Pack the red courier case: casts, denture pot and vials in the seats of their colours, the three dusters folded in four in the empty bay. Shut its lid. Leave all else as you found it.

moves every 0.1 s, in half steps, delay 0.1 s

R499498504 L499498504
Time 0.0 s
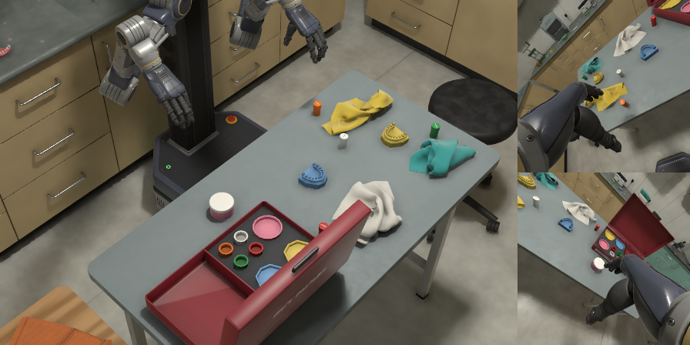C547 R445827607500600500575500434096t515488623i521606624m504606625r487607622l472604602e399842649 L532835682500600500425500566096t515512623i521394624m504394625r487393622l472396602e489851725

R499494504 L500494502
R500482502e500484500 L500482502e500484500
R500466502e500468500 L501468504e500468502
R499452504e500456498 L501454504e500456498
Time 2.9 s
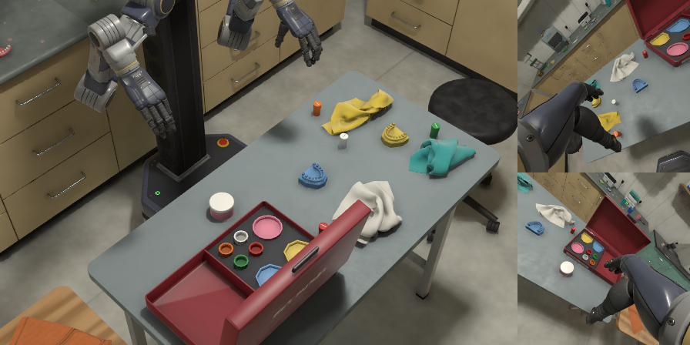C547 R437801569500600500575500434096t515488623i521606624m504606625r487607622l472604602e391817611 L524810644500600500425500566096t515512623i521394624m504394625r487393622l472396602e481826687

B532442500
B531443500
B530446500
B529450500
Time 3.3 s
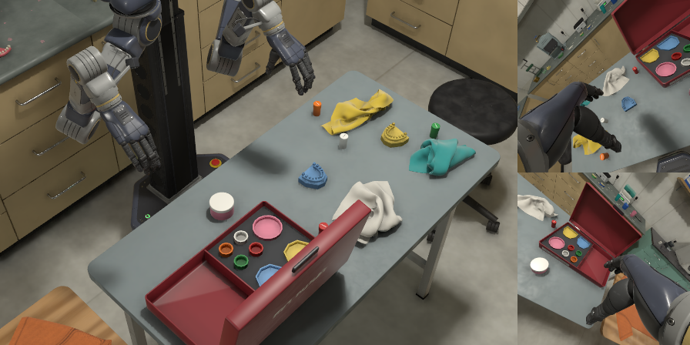C547 R431802540500600500575500434096t515488623i521606624m504606625r487607622l472604602e385817582 L518810615500600500425500566096t515512623i521394624m504394625r487393622l472396602e475826659

B526455500
B522461500
B518467500
B514474500
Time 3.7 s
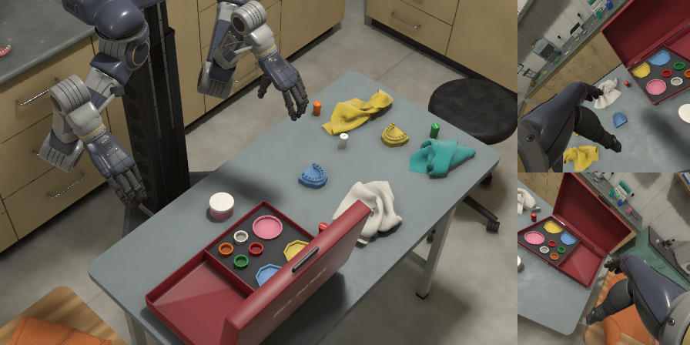C547 R426802517500600501575500434096t515488623i521606624m504606625r487607622l472604602e381817559 L513810592500600501425500566096t515512623i521394624m504394625r487393622l472396602e470826636

B510482500
B505491500
hold
hold
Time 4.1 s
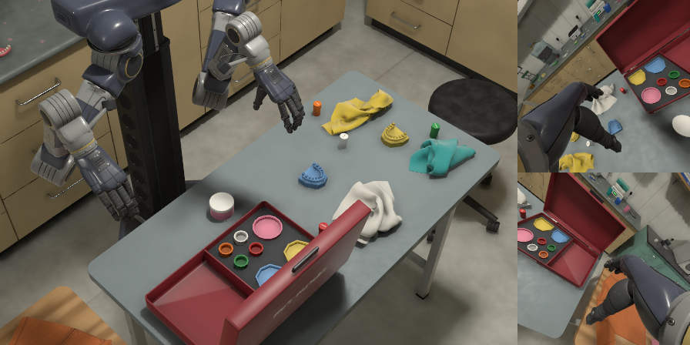C547 R424802508500600500575500434096t515488623i521606624m504606625r487607622l472604602e378817550 L511810583500600501425500566096t515512623i521394624m504394625r487393622l472396602e468826627

hold
hold
hold
hold
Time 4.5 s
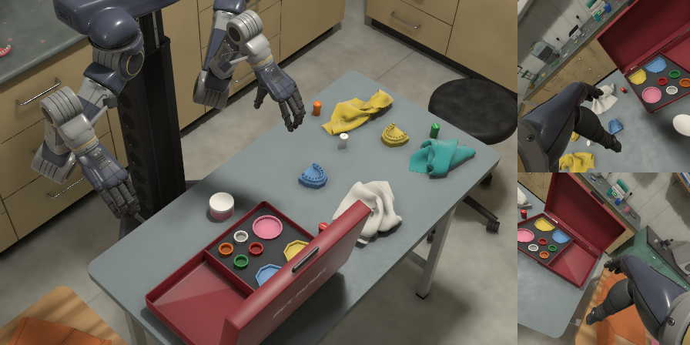C547 R424801509500600500575500434096t515488623i521606624m504606625r487607622l472604602e379817550 L512810584500600500425500566096t515512623i521394624m504394625r487393622l472396602e468826627

hold
hold
E502501
E518509
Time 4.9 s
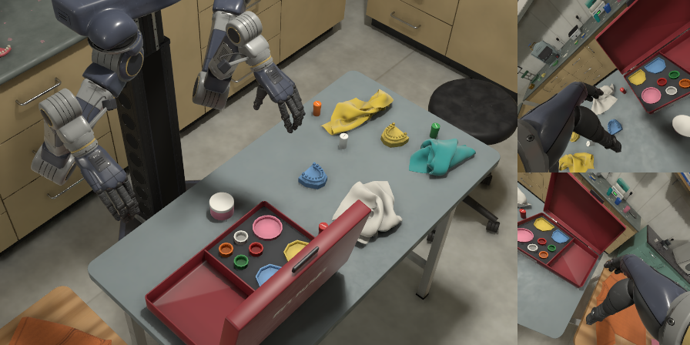C547 R424802508500600500575500434096t515488623i521606624m504606625r487607622l472604602e378817550 L511810584500600500425500566096t515512623i521394624m504394625r487393622l472396602e468826627

E543523
E563534
E565534
E546524
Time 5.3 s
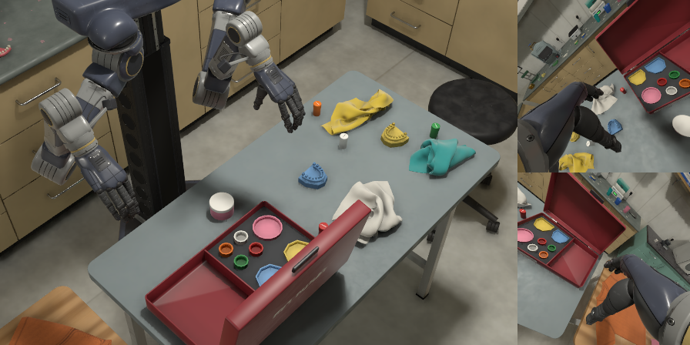C547 R424802508500600500575500434096t515488623i521606624m504606625r487607622l472604602e379817550 L511810584500600500425500566096t515512623i521394624m504394625r487393622l472396602e468826627

hold
hold
hold
hold
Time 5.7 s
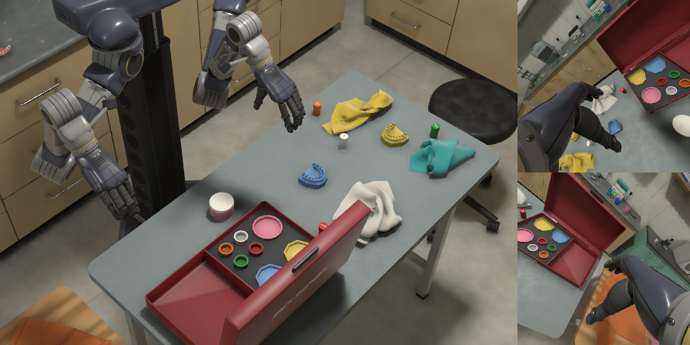C547 R424802508500600500575500434096t515488623i521606624m504606625r487607622l472604602e379817550 L511810584500600500425500566096t515512623i521394624m504394625r487393622l472396602e468826627

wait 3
Rr500499500
Ri501500500m501500500r500480501l501492504
Ri502500500m502500500r501448487l503463506
Ri502500500r502438457l507439486
Rr502460448l506448460
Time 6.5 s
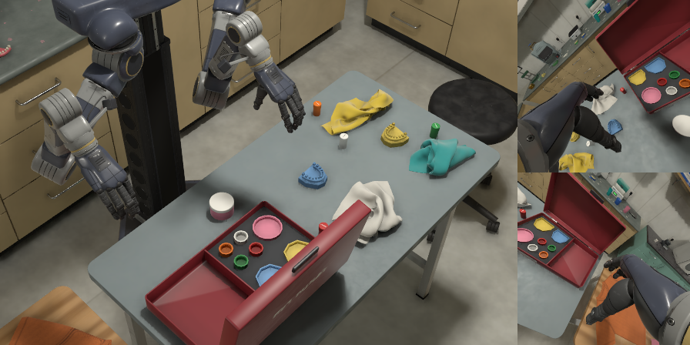C547 R424802508500600500575500434096t515488623i522605624m505606625r488580621l473590608e379817550 L511810584500600500425500566096t515512623i521394624m504394625r487393622l472396602e468826627

Rr502488462l504475456
Rr501499488l500497472
Rr500500498l500500492
Rr500500498l501500498
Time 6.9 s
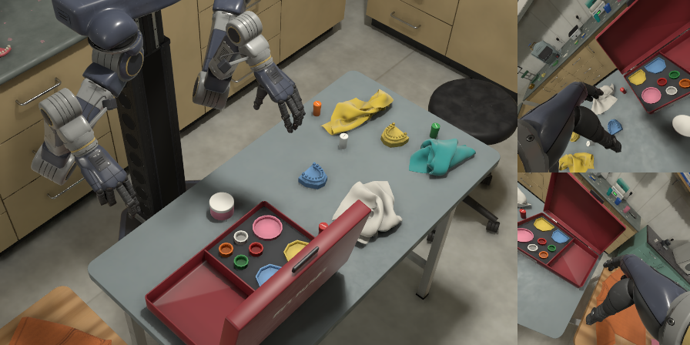C547 R424802508500600500575500434096t515488623i523606624m506606625r490540569l479538564e379817550 L511810584500600500425500566096t515512623i521394624m504394625r487393622l472396602e468826627

Rr500500498l501500498 Lr500502500
Rr500500498l500500498 Li501500500m501500500r500520501l501508504
Rr500500498l500500499 Li502500500r501552487l503537506
Rl500501499 Li502500500m502500500r502561457l507561486
Lr502540448l506552460
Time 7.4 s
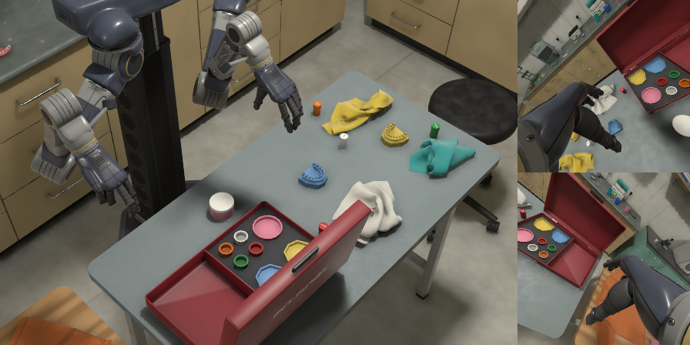C547 R424802508500600500575500434096t515488623i523606624m506606625r490540567l479538560e379817550 L511810584500600500425500566096t515512623i522395624m505394625r488420621l473410608e468826627

Lr502512463l504525456
Lr501501488l500503472
Lr500500498l500500492
R500500504 L500500504i500502501r500500497l500499496
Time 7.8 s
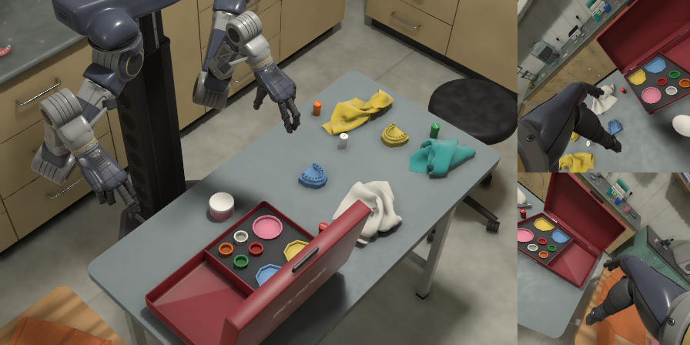C547 R424802508500600500575500434096t515488623i523606624m506606625r490540566l479539559e379817550 L511810584500600500425500566096t515512623i523394624m506394625r490460569l479462564e468826627

R508506511500494500500e492502507 L510506512500504500500t500495501i500504501m500503500e494502504
R517512520500490500500e482502513 L522512522500508500500t500497501e487502504
R521518529500488500500e479506519 L533518532500510500500t500493502i500505501m500505500r500500499e482500504
R527522536500488500500e481508520 L541520539500512500500t500486503i500509501m500509500r500500497l501500497e482498504
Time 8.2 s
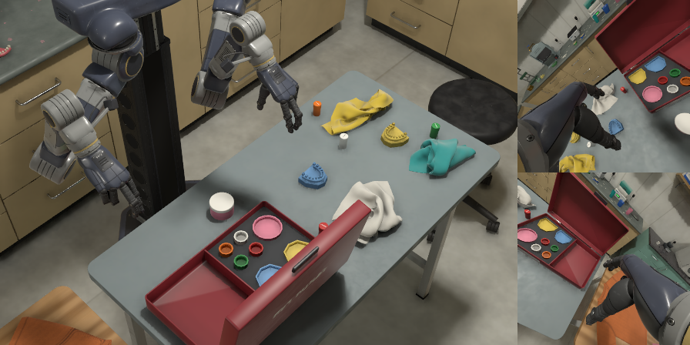C547 R426803510500600500578500437096t515488623i523606624m506606625r490540566l479539559e377817551 L514811586500600500427500568096t515509624i523398625m506396625r490460567l478461560e467826627

R533526541500488500500e479508523 L547524544500510500500t500498500i501500500m500501500r500500499l501500500e486496502
R536530543500486500500e477506524 L553528549498510499500t500494501i500502501m500503501r500500499l500500499e487492498
R539532547500486500500e491516522 L558532554498510499500t500504498i500499499m500501500r500500501l500500502e488484492
R544536551501488498500e509530518 L561534556501510498500t500499500i500502500m500504500l500500501e495478484
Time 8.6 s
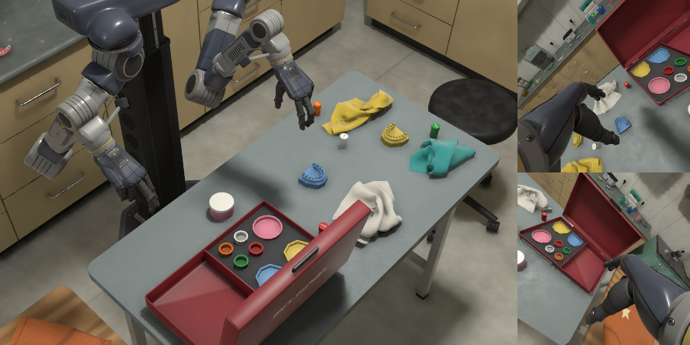C547 R433809518499600500584501445096t515488623i523606624m506606625r490540566l479539559e372818556 L524817595500600500433500574085t515502626i524402626m506401626r490460565l479461559e464825628

R547538553499488497500 L564536559501510498500t500487501i500506500m500508499r500499498l500500499e520488483
R548540556500488500500 L566538560500510500500t500498500i500503500m500505500r500500501l500500501e544504489
R549542558500488500500 L566540560500510500500t500501499r500500501l500500501e556512495
R551544559500488500500 L566540560500510500500t500505498i500501499m500502500e560514497
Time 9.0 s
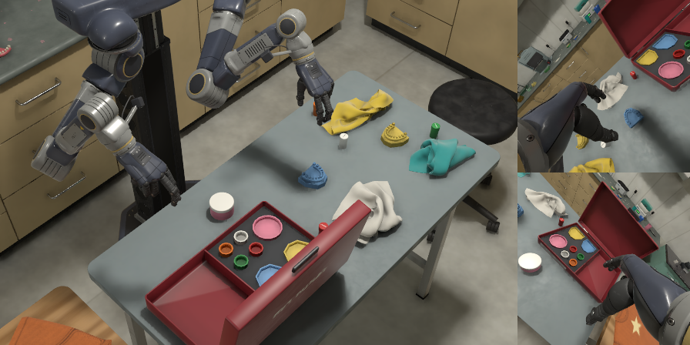C547 R443818529500600500588500453096t515488623i523606624m506606625r490540566l479539559e375826560 L538825607500600500439500579071t515494626i523408626m506408625r490460565l479461559e468823624

R551546559500488500500 L562542558500510500500t500501499e560514501
R551548559500488500500 L558542554500510500500t500497500i500503500m500504500e558514505
R549548558500486500500 L553542551501510498500t500495500i500505500e554514509
R548548556498486499500 L548542547499510497500m500505500e548514511
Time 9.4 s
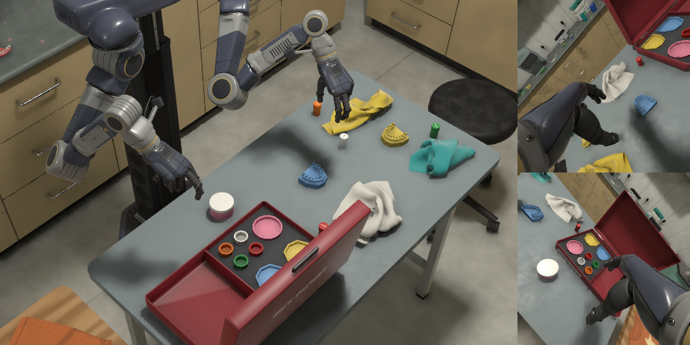C547 R454829542499600500592501461096t515488623i523606624m506606625r490540566l479539559e381834565 L552835619499600500445500583073t515498625i523409625m506411625r490460566l478461560e481826625

R546550555499488497500 L542542541498508499500t500496500i500504500e542512514
R544550554501488498500 L534542535500508500500t500499500i501500500m500501500e532514516
R542550550500488500500 L522548527t500491500i500504500m500504500r500500499l500500498e513518518
R539550547500488500500 L513554518t500498500i500502500m500501500r499500500l501500500e495522518
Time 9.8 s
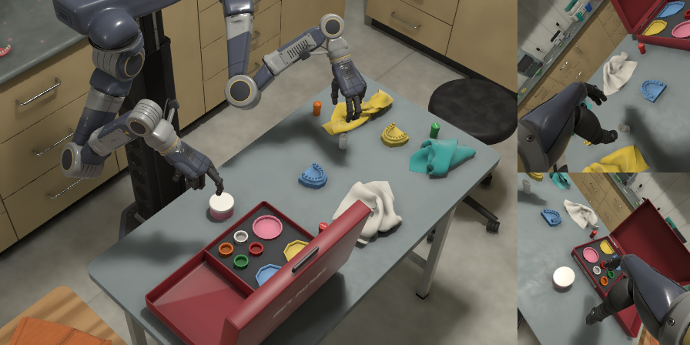C547 R465840553500600500596500471096t515488623i523606624m506606625r490540566l479539559e387842574 L561844628500600500451500587063t515493625i524414626m506415625r490460566l478461560e491829627

R535548542500488500500 L507558513t500495500i500503500m500503500l501500500e487522521
R530550538500488500500 L506558510t500502500i500499500m500499500r500500501l500500501e486520520
R525558531e490508546 L506550510i500499500
R520564526498498499500e461490519 L504540506i500499500
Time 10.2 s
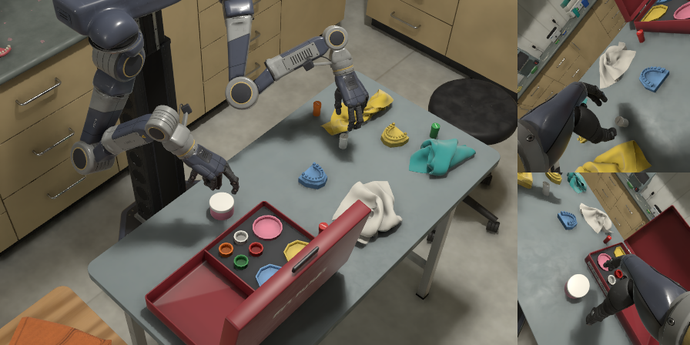C547 R473851562499600500598501480096t515488623i523606624m506606625r490540566l479539559e390848585 L564857631500600500451500587056t515488625i524416626m506417625r490460566l479461560e489833632

R514560521e451478491 L500522504
R510552516e458476481
R504530509e478484486 L499498502
R500510504
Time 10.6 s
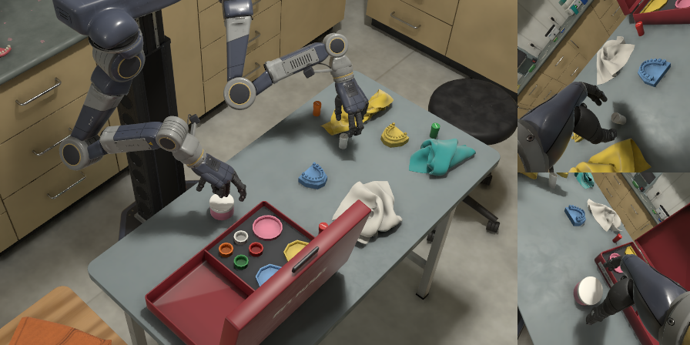C547 R477865567499600499598500481096t515488623i523606624m506606625r490540566l479539559e382844585 L565862631500600500451500587059t515490625i524416626m506416625r490460566l478461560e487835634

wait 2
L499498502
hold
R498498504 L499498502
hold
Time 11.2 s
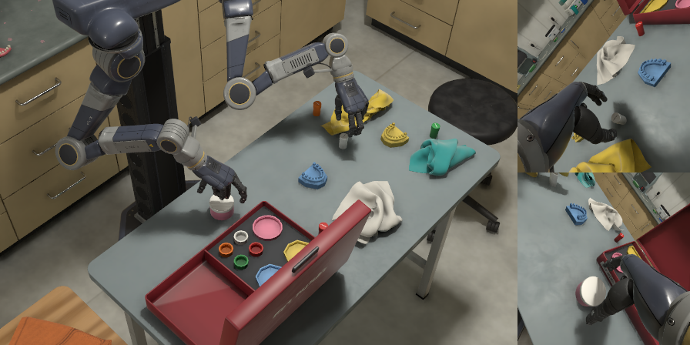C547 R477866567500600500598500481096t515488623i523606624m506606625r490540566l479539559e381843585 L565862631500600500451500587059t515490625i524416626m506416625r490460566l478461560e487835633

L498498504
hold
hold
hold
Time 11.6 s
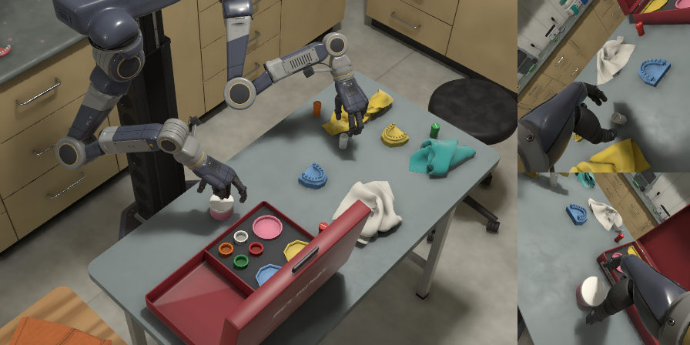C547 R477866567500600500598500481096t515488623i523606624m506606625r490540566l479539559e380843585 L565862632500600500451500587059t515490625i524416626m506416625r490460566l478461560e487835633

R499512502t500503501i500497501m500499500e488490487
R499526502t500508502i500493502m500496500r500501499l500500499e478480473
R499536502t500502500i500497501m500499500r500501500l500499500e475474469
R499540502501500498500t500510502i500492501m500493500r500500499l500500499e477474470
